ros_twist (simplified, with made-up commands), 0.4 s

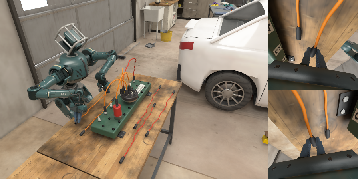R 395 -459 71, 1 -38 -93, 100 2 0, 18. L 392 -37 70, 0 39 -92, -100 0 -1, 18. Base. Camera 1232 -1253 990, -36 77 -53, 91 42 -2

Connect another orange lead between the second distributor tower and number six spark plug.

right_twist: {linear: {x: -0.018, y: 0.009, z: 0.024}, angular: {x: 0.05, y: 0.01, z: 0.00}}
right_gripper: {position: 0.000}
left_twist: {linear: {x: -0.016, y: -0.008, z: 0.023}, angular: {x: -0.03, y: 0.02, z: 0.00}}
left_gripper: {position: 0.000}
cmd_vel: {linear: {x: 0.000, y: 0.000}, angular: {z: 0.000}}
